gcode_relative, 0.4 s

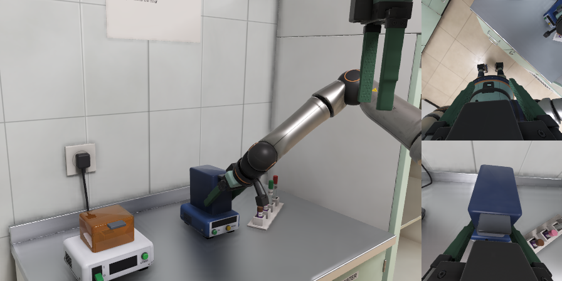R 528 -472 104, 47 -52 -71, -75 -66 0, 70. L 282 -35 445, 0 0 -100, 0 -100 0, 80. Camera 442 495 494, 12 -97 -22, -99 -13 3

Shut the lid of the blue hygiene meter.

T1 G91 G1 X-2.3 Y2.8 Z-7.8 A0.2 B0.2 C-0.1 S67.9
